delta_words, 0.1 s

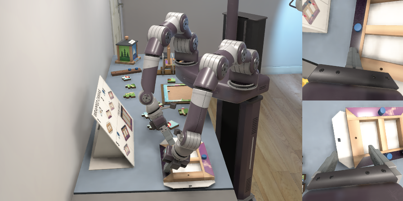R 60 851 1364, 47 86 -21, 4 -26 -96, 94. L 35 856 1157, -36 84 41, 92 39 2, 0. Base. Camera 1692, -1 43 90, 100 3 0

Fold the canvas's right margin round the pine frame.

R up 11 near 14 tipnear 1 L right 1 down 9 away 5 tipright 1 open 1 B500500500
